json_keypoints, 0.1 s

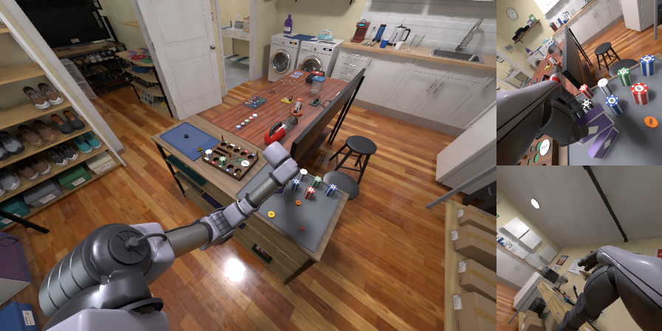R 317 -250 190, 88 0 -47, 47 0 88, 96, tips 15 -12 123, 26 105 124, 5 106 125, -16 106 122, -40 102 103. L 581 408 169, 0 0 -100, -84 -54 0, 13, tips 15 -33 124, 22 -61 125, 5 -61 125, -12 -42 56, -28 -39 52. Base. Head 59 48. Camera 200 68 759, 34 57 -75, 86 -51 0
{"right": {"points": [211.8, -250.4, 246.3, 290.1, -250.3, 138.4, 344.9, -250.4, 240.6], "thumb": [15.0, -12.1, 123.1], "index": [25.9, 105.4, 124.4], "middle": [5.0, 106.4, 125.3], "ring": [-16.1, 106.2, 121.7], "little": [-39.7, 102.0, 103.2]}, "left": {"points": [581.2, 408.7, 289.0, 567.0, 399.6, 169.0, 594.7, 417.3, 168.9], "thumb": [15.1, -33.4, 124.0], "index": [21.7, -61.4, 125.4], "middle": [5.0, -61.1, 125.2], "ring": [-11.7, -41.9, 56.4], "little": [-27.5, -39.1, 51.7]}, "base": [0.0, 0.0, 0.000], "head": [1.034, 0.841]}

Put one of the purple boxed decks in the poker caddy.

{"right": {"points": [211.9, -250.0, 246.2, 290.2, -250.1, 138.4, 345.0, -250.3, 240.6], "ring": [-16.1, 106.2, 121.8]}, "left": {"points": [578.7, 473.0, 300.0, 570.5, 466.7, 180.0, 586.3, 478.9, 180.0], "thumb": [16.2, -49.5, 118.5], "index": [20.7, -52.7, 122.6], "middle": [5.0, -53.3, 122.1], "ring": [-11.5, -41.3, 56.7], "little": [-27.3, -39.3, 51.3]}, "base": [0.1, -0.1, 0.000], "head": [1.031, 0.841]}
